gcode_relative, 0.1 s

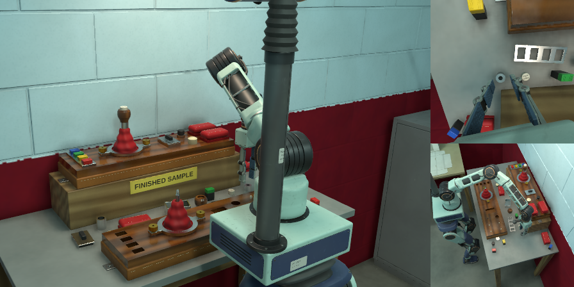R 530 -303 63, 0 1 -100, -20 98 1, 44. Base. Camera -784 778 751, 77 -55 -32, -57 -82 3

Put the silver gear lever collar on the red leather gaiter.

G91 G1 X-0.7 Y-2.0 Z-11.1 A-0.1 B-0.5 C-0.5 S44.2
